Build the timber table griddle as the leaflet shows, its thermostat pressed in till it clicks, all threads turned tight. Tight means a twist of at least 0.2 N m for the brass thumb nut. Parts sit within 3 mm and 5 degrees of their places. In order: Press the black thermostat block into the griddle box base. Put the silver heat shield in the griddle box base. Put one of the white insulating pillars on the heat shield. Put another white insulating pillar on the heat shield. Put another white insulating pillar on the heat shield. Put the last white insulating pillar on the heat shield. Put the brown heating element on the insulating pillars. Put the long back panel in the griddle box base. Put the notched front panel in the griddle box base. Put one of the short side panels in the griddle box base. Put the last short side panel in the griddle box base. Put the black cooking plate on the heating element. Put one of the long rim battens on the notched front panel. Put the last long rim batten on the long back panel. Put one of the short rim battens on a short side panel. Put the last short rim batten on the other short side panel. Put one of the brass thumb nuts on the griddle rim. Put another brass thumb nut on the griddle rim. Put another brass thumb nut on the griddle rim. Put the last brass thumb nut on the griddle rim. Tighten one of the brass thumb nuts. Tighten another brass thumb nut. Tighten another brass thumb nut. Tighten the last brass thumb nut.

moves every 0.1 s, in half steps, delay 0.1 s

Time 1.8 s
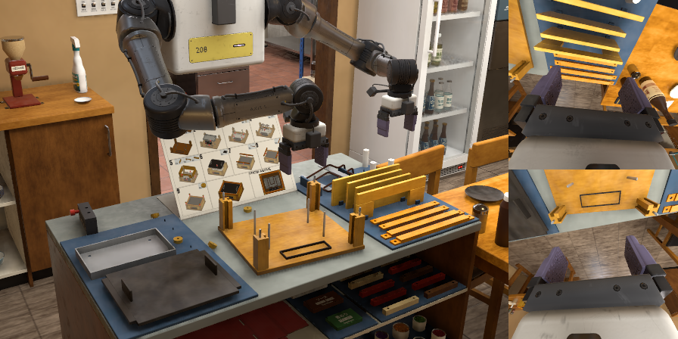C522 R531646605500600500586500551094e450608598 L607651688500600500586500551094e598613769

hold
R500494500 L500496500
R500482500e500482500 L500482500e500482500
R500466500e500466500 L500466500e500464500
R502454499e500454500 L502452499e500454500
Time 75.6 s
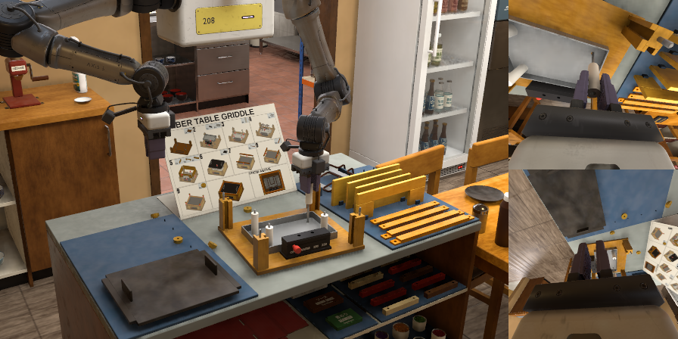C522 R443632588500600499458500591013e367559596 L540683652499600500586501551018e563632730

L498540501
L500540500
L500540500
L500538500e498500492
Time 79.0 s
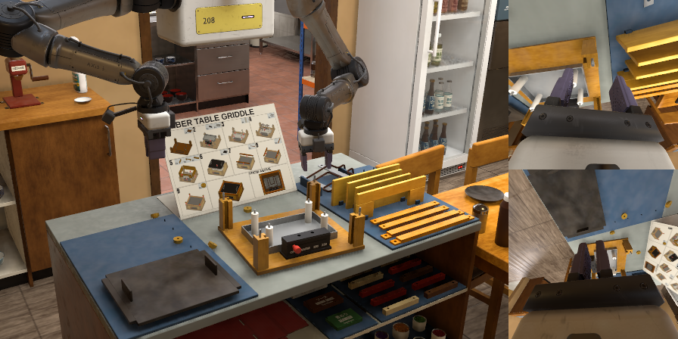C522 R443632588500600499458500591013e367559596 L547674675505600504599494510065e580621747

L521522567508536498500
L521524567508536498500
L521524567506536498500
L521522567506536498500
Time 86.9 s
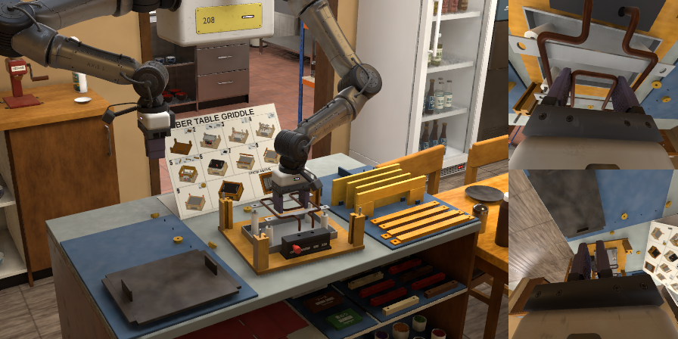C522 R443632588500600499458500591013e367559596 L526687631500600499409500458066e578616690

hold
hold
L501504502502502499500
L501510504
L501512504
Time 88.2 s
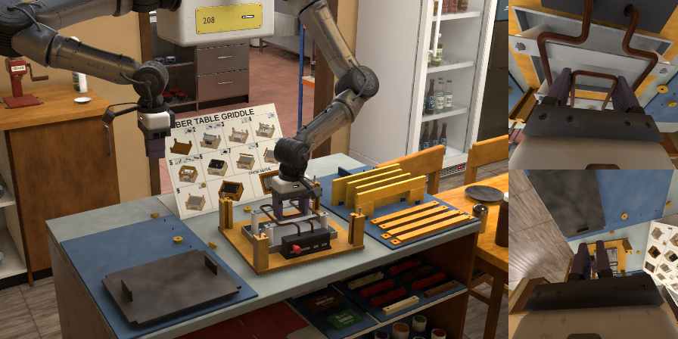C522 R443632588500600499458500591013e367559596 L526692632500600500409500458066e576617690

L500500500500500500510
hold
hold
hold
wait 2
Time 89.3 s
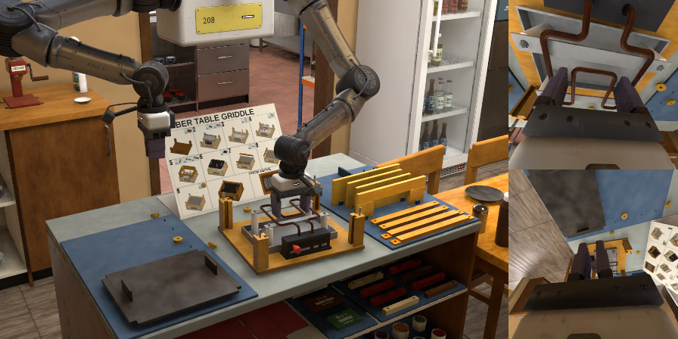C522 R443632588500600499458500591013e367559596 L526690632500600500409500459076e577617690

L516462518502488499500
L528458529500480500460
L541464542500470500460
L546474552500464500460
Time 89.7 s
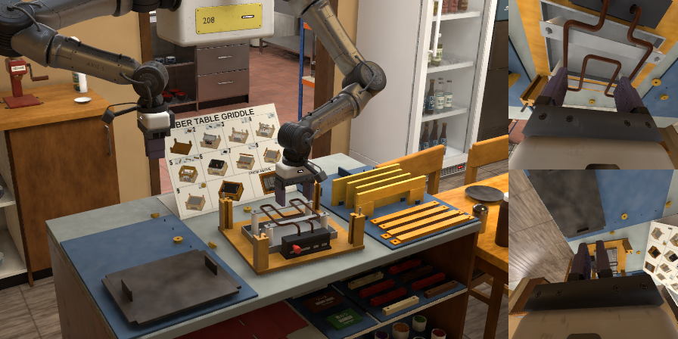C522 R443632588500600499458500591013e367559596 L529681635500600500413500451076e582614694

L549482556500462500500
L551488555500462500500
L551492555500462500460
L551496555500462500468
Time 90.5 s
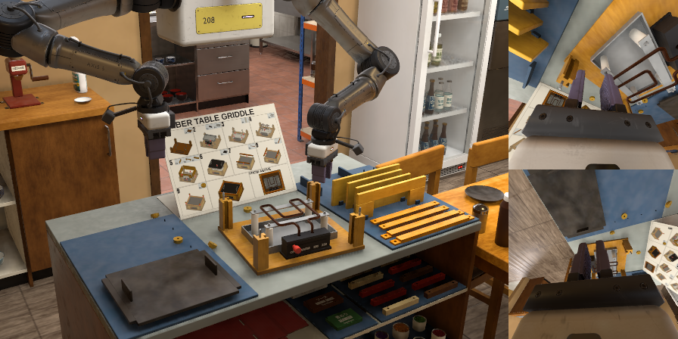C522 R443632588500600499458500591013e367559596 L550676658500600501452500413027e597609722

L551498555500462500500
L551498555500462500500
L551498555500462500500
L551498555500462500500
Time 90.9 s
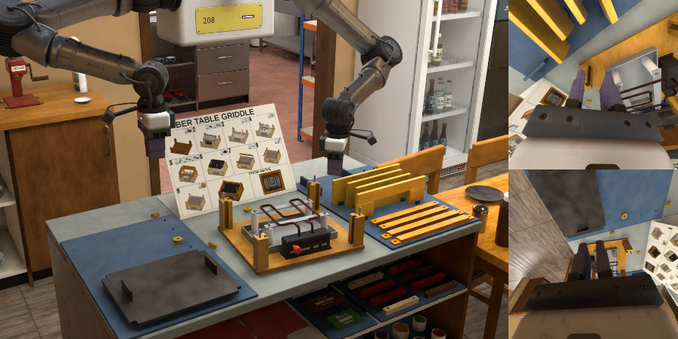C522 R443632588500600499458500591013e367559596 L563675671500600500481500402027e602601739

L551498555500462500500
L551498555500462500500
L551498555500462500500
L551500553500462500500
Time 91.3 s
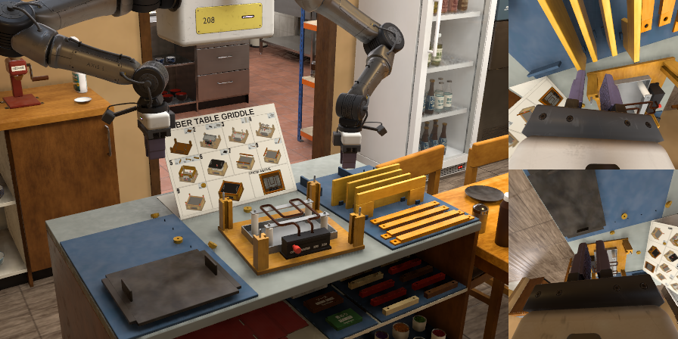C522 R443632588500600499458500591013e367559596 L572675681500600500506500400027e605595748

L551502555500462500500
L549502556500462500500
L548504552500464500500
L544508545500468500500
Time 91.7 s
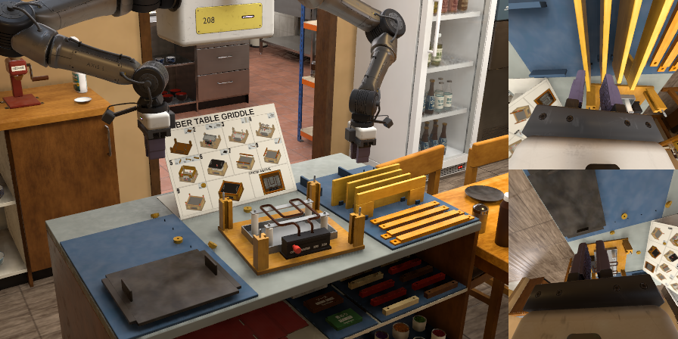C522 R443632588500600499458500591013e367559596 L583675693500600500534500406027e607585758

L532512534500476500500
L519514521500486500500
L509510510500494500500
hold
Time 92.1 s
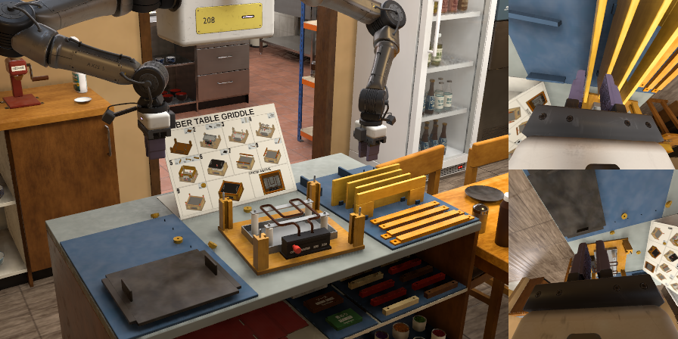C522 R443632588500600499458500591013e367559596 L590677700500600500550500414027e608580762

hold
hold
hold
L498512501502500499500
L496524499
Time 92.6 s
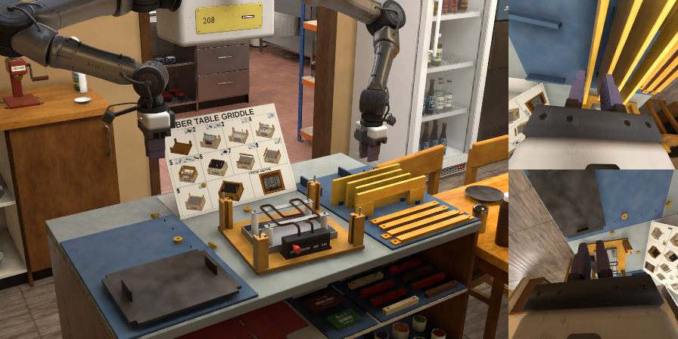C522 R443632588500600499458500591013e367559596 L590678701500600500551500414027e608580762

L496542499
L496554501
L496558501
L498552501
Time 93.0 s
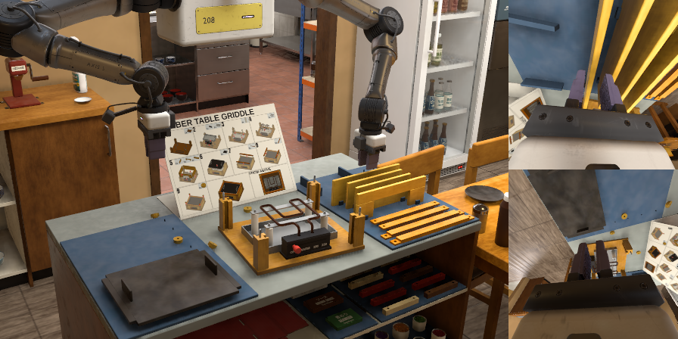C522 R443632588500600499458500591013e367559596 L590686701500600500551501414027e605586760

L500540500
L500526500
L500512500
hold
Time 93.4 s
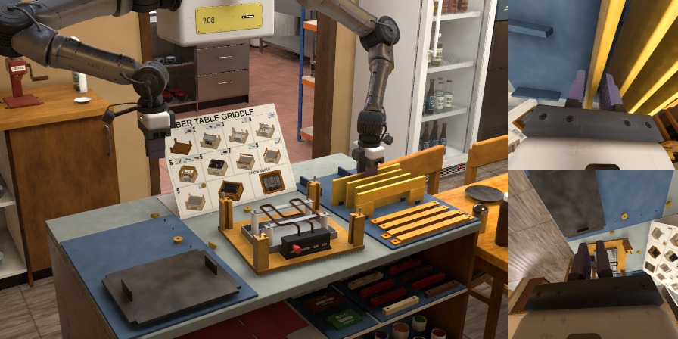C522 R443632588500600499458500591013e367559596 L590695701500600501551501414027e603592758

hold
L500500500500498500473
hold
hold
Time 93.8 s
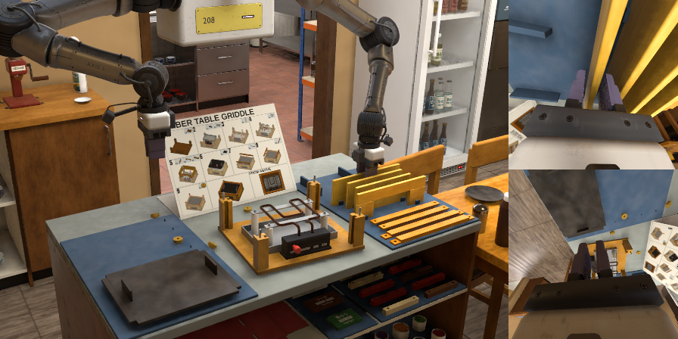C522 R443632588500600499458500591013e367559596 L590695701500600501552501414027e603592758

hold
hold
hold
hold
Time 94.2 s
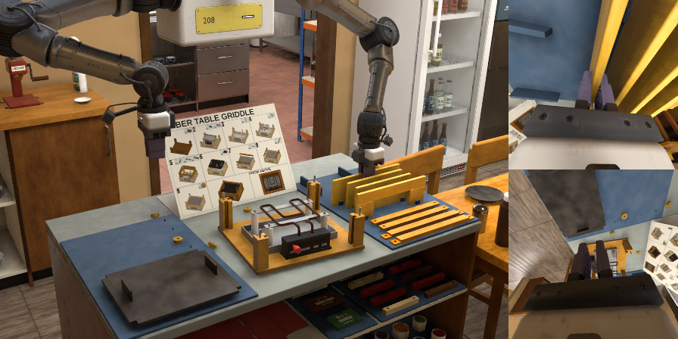C522 R443632588500600499458500591013e367559596 L590695701500600501552501414010e603592758

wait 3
L500488500
L500476500
L502468499
L500462500
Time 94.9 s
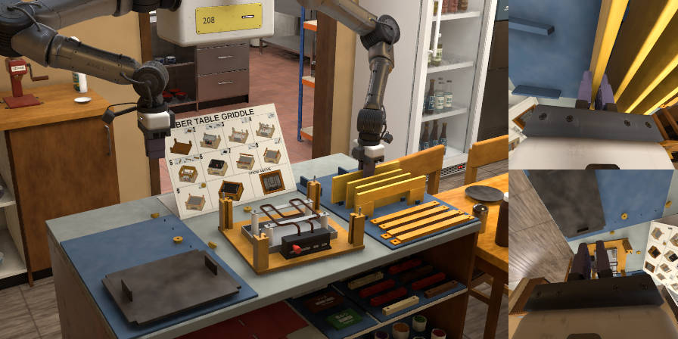C522 R443632588500600499458500591013e367559596 L590692701500600500552500414010e603591759

L495442497
L487422494500502500500
L477410488
L464410480
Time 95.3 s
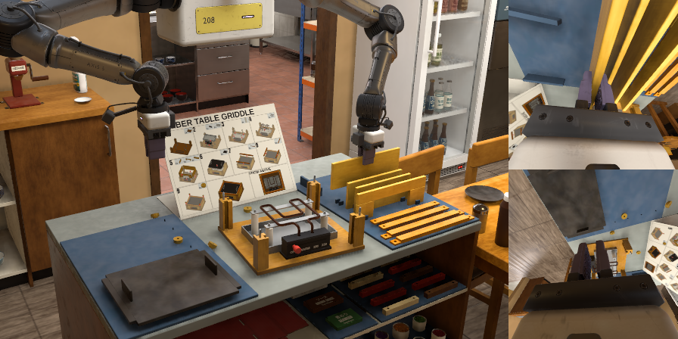C522 R443632588500600499458500591013e367559596 L588679700500600500551500414010e606584761

L449416472500502500500
L436428466
L424444459500504500500
L414456454
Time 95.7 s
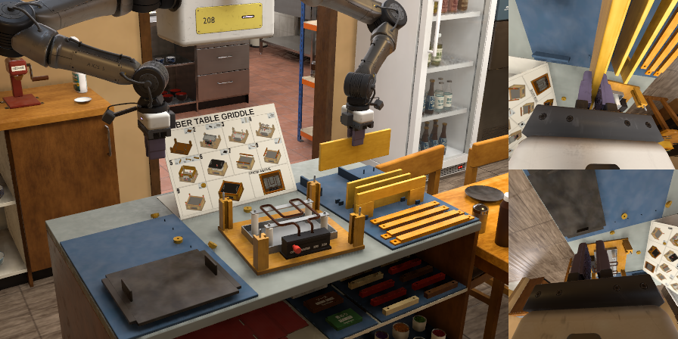C522 R443632588500600499458500591013e367559596 L576662694501600501550500413010e608580761

L409468454501504502500
L409480452
L408488450498504501500
L406494450498504501500
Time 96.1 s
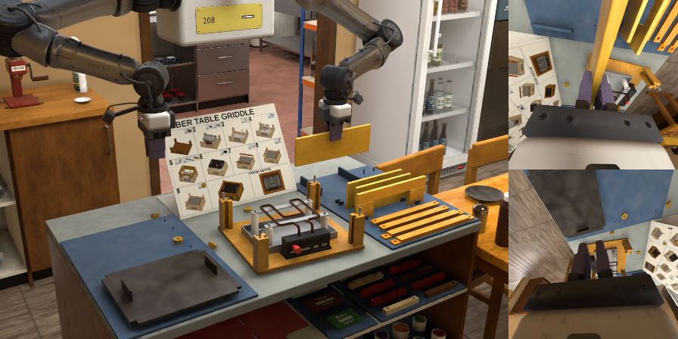C522 R443632588500600499458500591013e367559596 L557656684500600501548501412010e604594751

L404498451500504500500
L404500451500504500500
L406502450500504500500
L407508452500504500500
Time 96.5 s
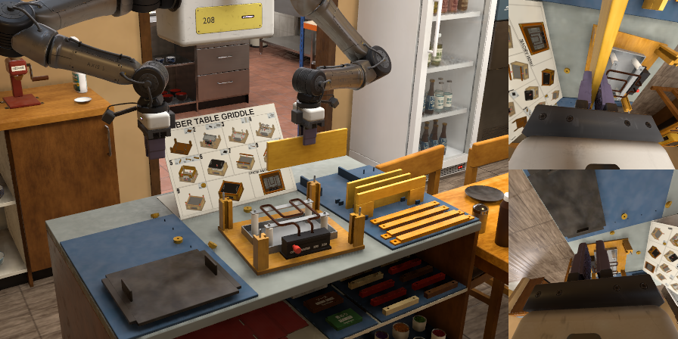C522 R443632588499600499458500591013e367559596 L535655672501600500545500411010e590615732

L407518452498504501500
L412526455498504501500
L429538462
L447546473
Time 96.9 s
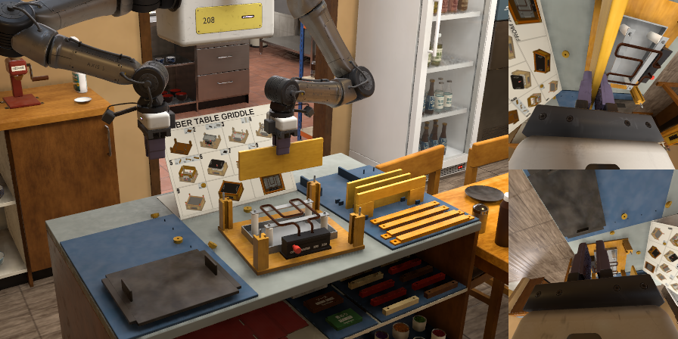C522 R443632588499600499458500591013e367559596 L518660663501600500543500409010e579624720

L470544485501502502500
L487534494
L497518499
L500506500
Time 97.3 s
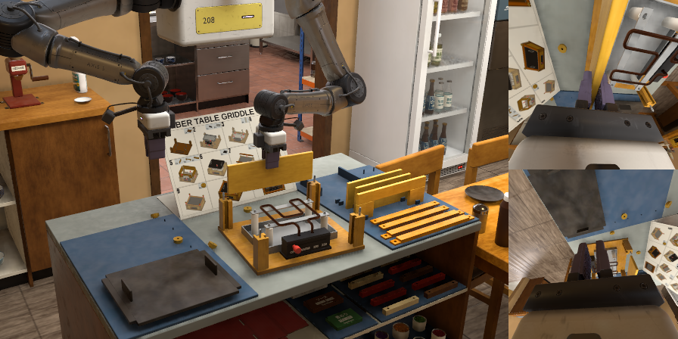C522 R443632588500600499458500591013e367559596 L513668660500600500542500409010e572627716

hold
hold
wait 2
L500504500499500498500
L499510498
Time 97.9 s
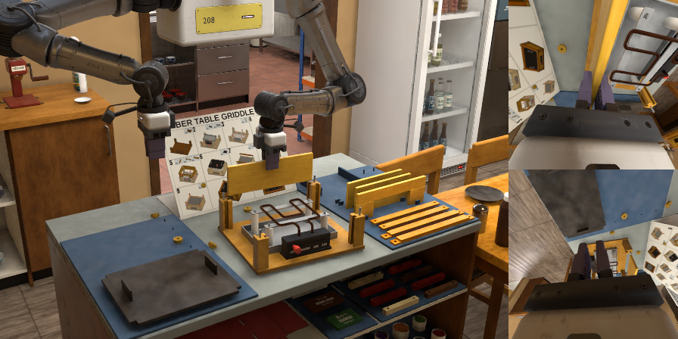C522 R443632588500600499458500591013e367559596 L513669660500600500542500409010e572628717

L497514499
L500514500
L500512500
L500510500
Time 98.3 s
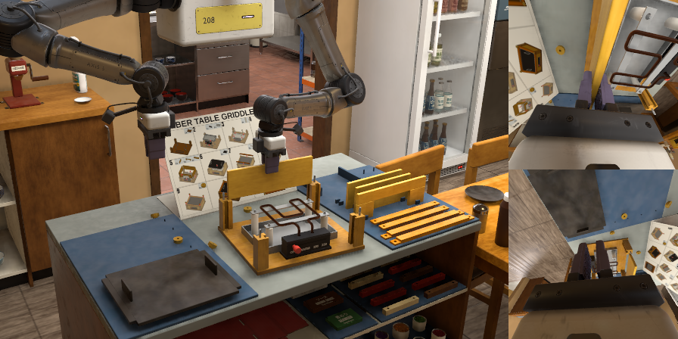C522 R443632588500600499458500591013e367559596 L513672660501600500542500409010e571628717

L500506500
hold
hold
hold
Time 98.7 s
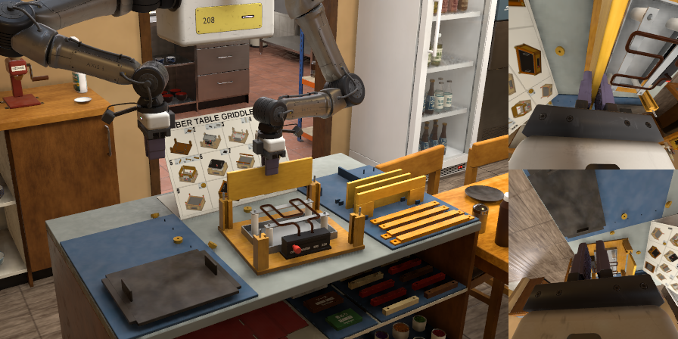C522 R443632588500600499458500591013e367559596 L512673660501600500542500409010e571628717

L500500500
hold
L500502500
L500512500
L500524500
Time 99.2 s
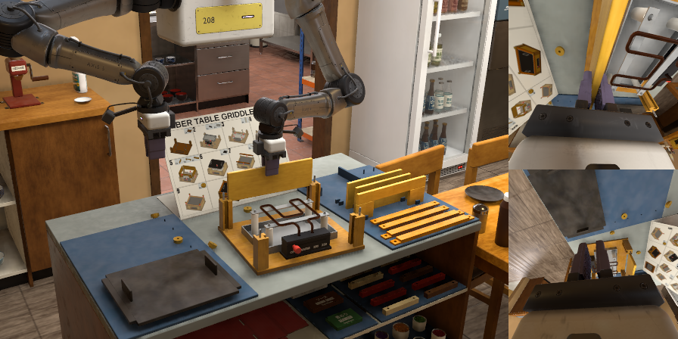C522 R443632588500600499458500591013e367559596 L512673660501600500542500409010e571628717

L500536500
L500544500
L500548500
L500548500
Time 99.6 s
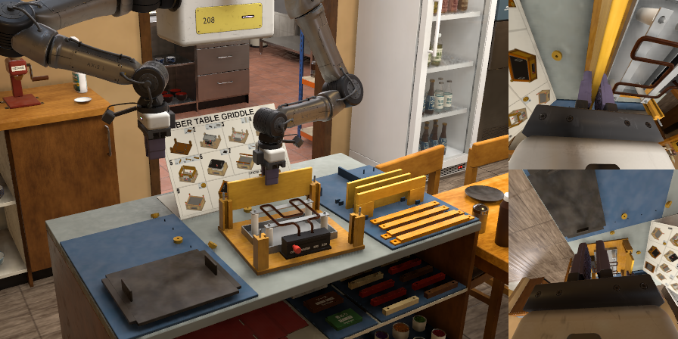C522 R443632588500600499458500591013e367559596 L512682660501600500542500409010e570629718

L500546500
L500542500
L500532500
L500520500
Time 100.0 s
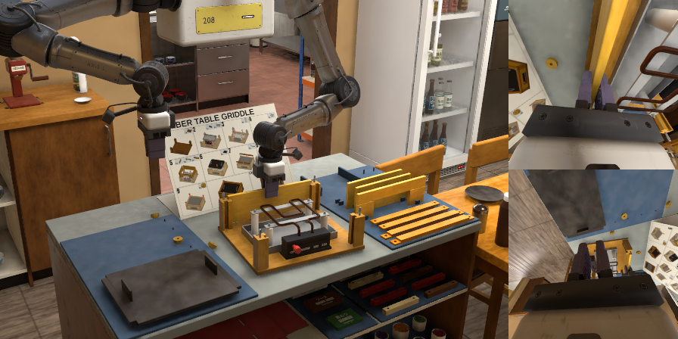C522 R443632588500600499458500591013e367559596 L512691660501600500542500409010e567630719

L500508500
hold
hold
L502500499500498500510
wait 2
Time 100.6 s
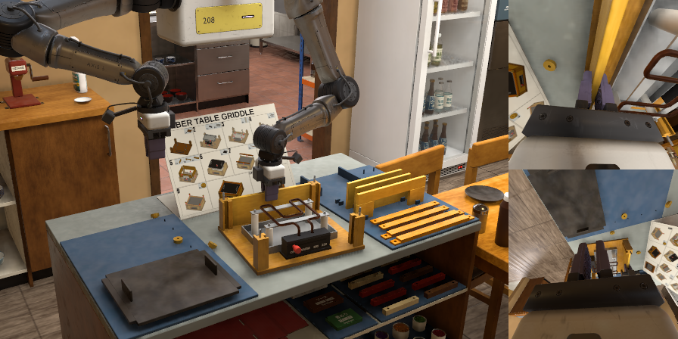C522 R443632588500600499458500591013e367559596 L512693660500600500542500409010e567630719

hold
hold
hold
L500492500
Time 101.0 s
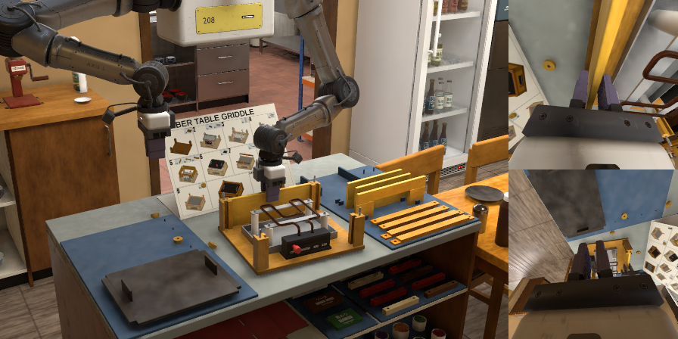C522 R443632588500600499458500591013e367559596 L513693660500600500542500409020e567630719

L500478500
L500468500
L500466500
L504460501
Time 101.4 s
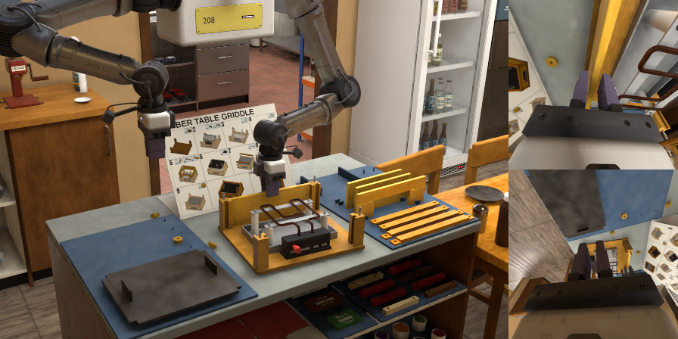C522 R443632588500600499458500591013e367559596 L513688660500600500543499410020e568630719

L511452503
L531446505
L556446509502498499500
L580454512502498499507
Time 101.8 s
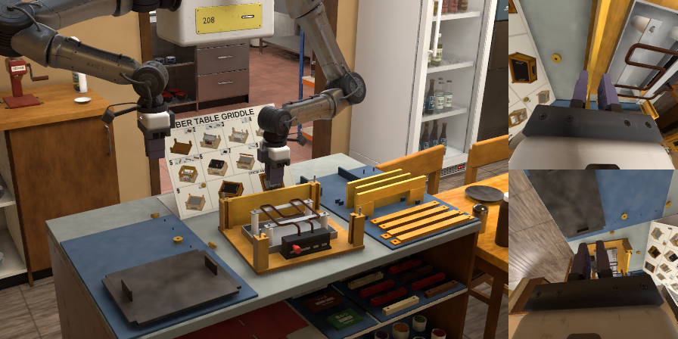C522 R443632588500600499458500591013e367559596 L517678661500600500543499410020e572628720

L595466515500498500500e574454533
L605480519500496500500
L609490519
L609496519500496500500
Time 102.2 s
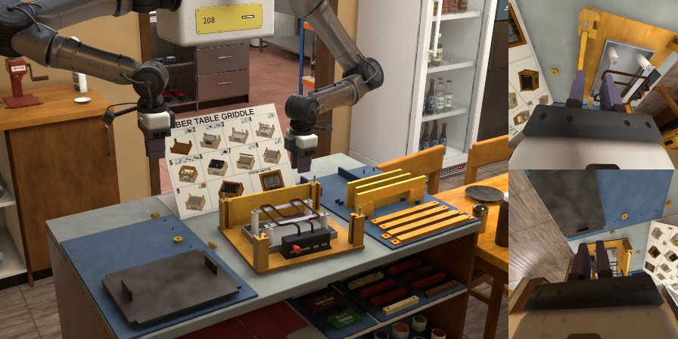C522 R443632588500600499458500591013e367559596 L537671664501600500545500411027e586619726

L609500518500496500500
L609504518500496500500
L609506518500496500500
L609506519500496500500
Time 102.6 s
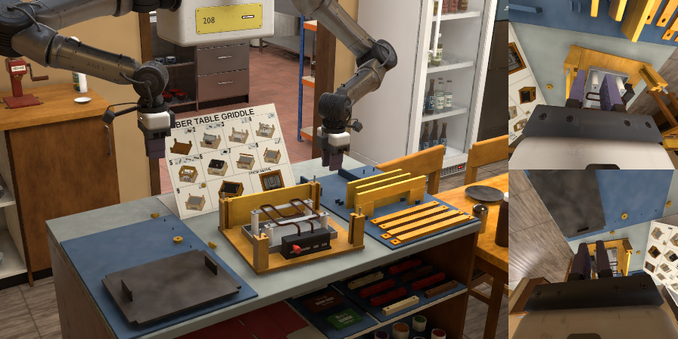C522 R443632588500600499458500591013e367559596 L561672668500600500547500412027e598607736

L607506518500496500500
L609508518
L609510518500496500500
L607510518
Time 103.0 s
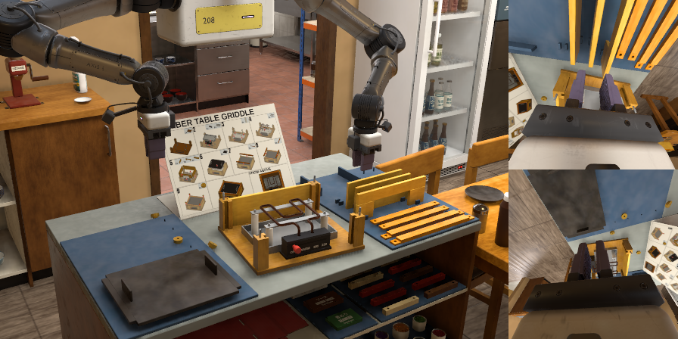C522 R443632588500600499458500591013e367559596 L584673672500600500549500413027e605597744

L598514519500496500500
L582516513
L556518509
L528514503
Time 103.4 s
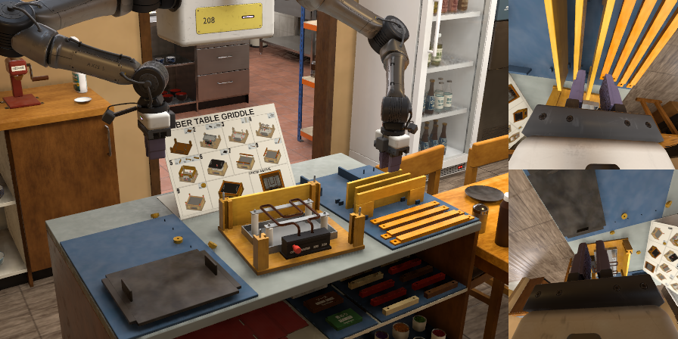C522 R443632588500600499458500591013e367559596 L604677676500600500551500414027e608590747

L509508501
hold
hold
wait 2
L500510500
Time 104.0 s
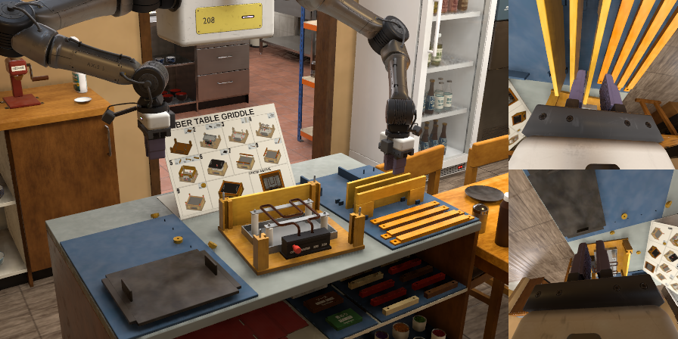C522 R443632588500600499458500591013e367559596 L605678676500600500551500414027e608591746

L500524500
L498542501
L498554501
L498558501
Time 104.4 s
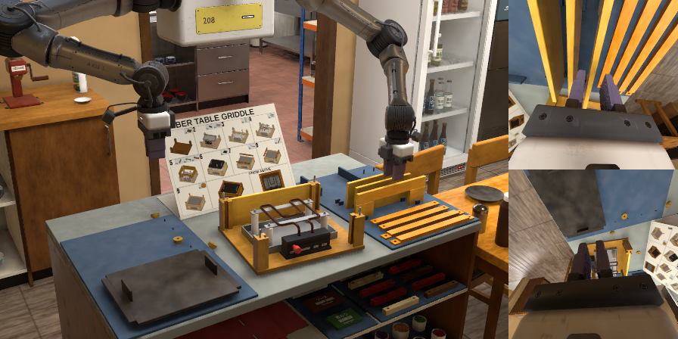C522 R443632588500600499458500591013e367559596 L605684676500600500551500414027e606593745

L500552500
L500540500
L500526500
hold
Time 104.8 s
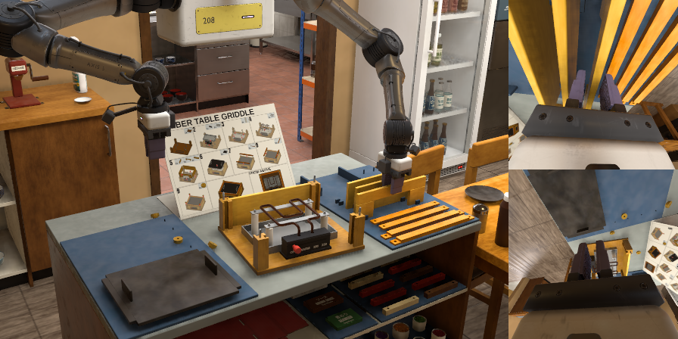C522 R443632588500600499458500591013e367559596 L605694676500600500551500414027e603599742

L500504500
hold
L500500500500500500473
hold
hold
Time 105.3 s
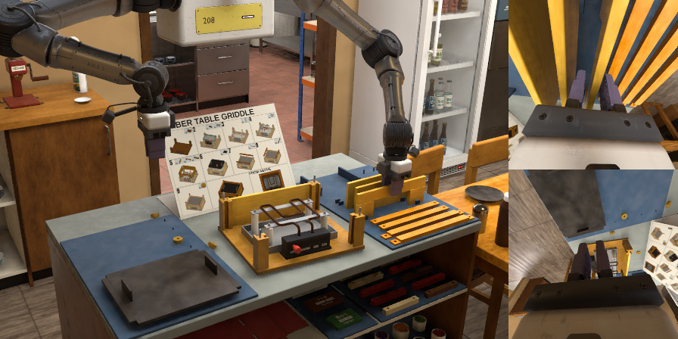C522 R443632588500600499458500591013e367559596 L605695676500600500551500414027e603600741

hold
hold
hold
hold
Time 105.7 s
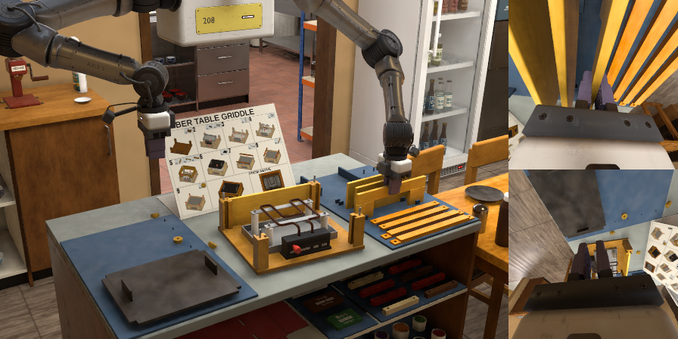C522 R443632588500600499458500591013e367559596 L605695676500600500551500414010e603600741

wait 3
L500488500
L500474500
L499466498
L496460495
